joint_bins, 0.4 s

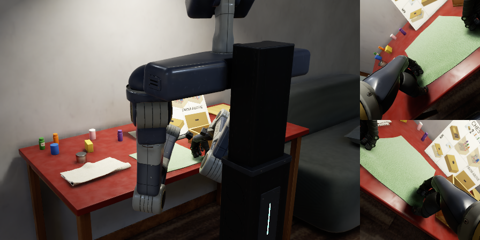R joints -66 27 107 111 7 -79 -56, 427 -267 776, 5 1 -100, 99 13 5, 39, tips 14 13 124, 21 67 125, 4 67 125, -12 66 122, -28 68 109. L joints -29 13 -19 95 -20 -75 38, 433 -54 777, 6 -1 -100, -98 17 -6, 39, tips 15 -13 125, 21 -67 126, 4 -68 125, -12 -67 122, -28 -90 109. Torso joints 544. Base. Camera -732 738 1452, 75 -58 -31, -61 -79 0

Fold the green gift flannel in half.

128 128 128 128 128 128 128 54 128 128 128 128 124 128 128 124 128 128 122 128 129 122 128 128 128 128 128 128 128 128 60 128 124 128 128 135 128 128 133 128 128 134 127 128 128 128 128 128 128 128
